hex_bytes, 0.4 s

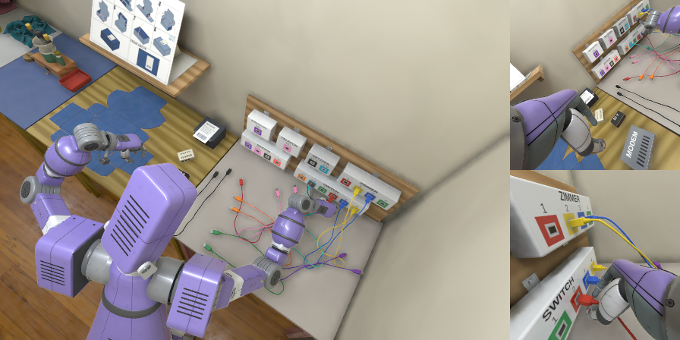R 449 1161 537, 39 71 59, 84 -2 -54, 9, tips 15 30 124, 15 64 125, 6 45 63, -10 43 56. L -350 988 607, 1 100 0, -77 1 -64, 15, tips 15 -25 124, 15 -68 125, 6 -43 75, -10 -40 67. Base. Camera 1251, 9 86 50, 99 -10 0

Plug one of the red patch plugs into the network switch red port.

79581C7D6820958836E267FD7EF8008018127FD8017F18758017E386B800800800800800800D5F800800800800800800800800800800800800800800800
